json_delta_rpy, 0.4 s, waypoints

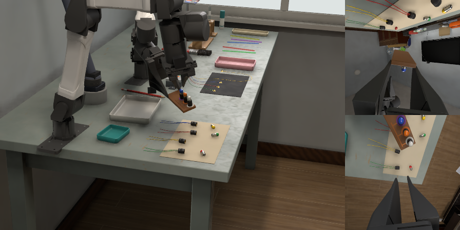R 392 -244 195, 15 17 -98, 84 50 21, 19. L 330 -114 120, 74 -58 -35, 67 69 27, 41. Camera 864 -1654 714, -30 87 -38, 94 34 3

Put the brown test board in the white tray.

{"right": {"position": {"x": -1.0, "y": -15.0, "z": 2.5}, "grip": 0.24}, "left": {"position": {"x": -51.3, "y": 44.5, "z": 4.2}, "rotation": {"roll": 4.1, "pitch": 8.9, "yaw": -18.4}, "grip": 0.41}}
